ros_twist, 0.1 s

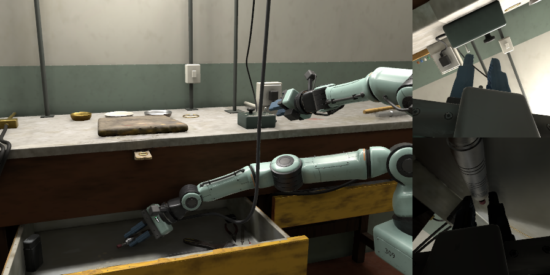R 643 -472 28, 80 -17 -58, -39 57 -72, 21. L 168 -466 409, 15 -95 -27, 83 -3 56, 22. Camera 747 617 599, -29 -93 -23, -95 30 0

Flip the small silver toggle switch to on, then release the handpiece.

right_twist: {linear: {x: 0.000, y: 0.000, z: 0.000}, angular: {x: 0.00, y: 0.00, z: 0.00}}
right_gripper: {position: 0.019}
left_twist: {linear: {x: -0.041, y: -0.117, z: -0.006}, angular: {x: -0.59, y: 0.57, z: 0.37}}
left_gripper: {position: 0.022}
